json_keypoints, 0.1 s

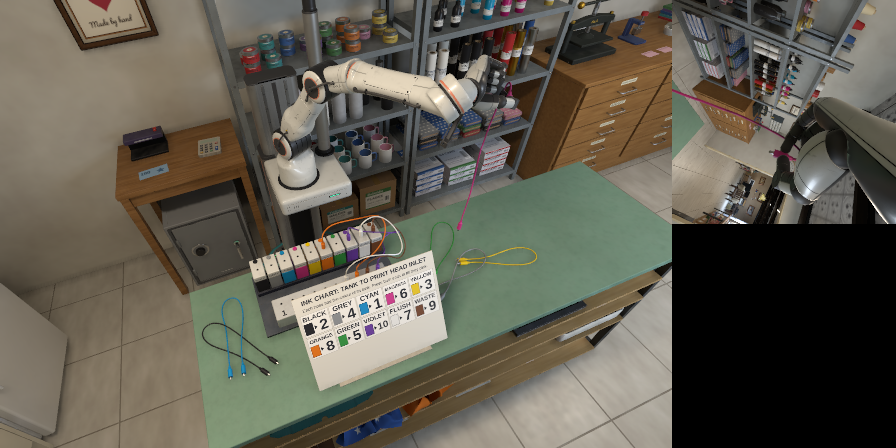R 539 514 1436, 19 93 -31, -98 20 -1, 0, tips 24 52 155, 26 79 157, 9 65 88, -14 62 79, -31 60 72. Base. Camera 1251 -216 1960, -66 20 -73, 35 93 -7
{"arm": {"points": [515.8, 402.2, 1473.7, 548.4, 512.0, 1436.6, 528.8, 516.0, 1436.4], "thumb": [23.8, 51.9, 155.0], "index": [25.9, 78.6, 157.3], "middle": [9.3, 64.7, 88.2], "ring": [-14.2, 61.7, 79.2], "little": [-31.3, 59.5, 71.9]}, "base": [0.0, 0.0, 0.000]}

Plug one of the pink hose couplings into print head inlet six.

{"arm": {"points": [515.9, 402.2, 1473.5, 548.4, 512.0, 1436.4, 528.8, 516.0, 1436.2], "thumb": [25.8, 66.9, 148.0], "index": [28.9, 64.6, 149.3], "middle": [9.3, 63.7, 89.2], "ring": [-14.3, 62.0, 79.0], "little": [-30.6, 59.4, 72.0]}, "base": [0.0, 0.2, 0.000]}
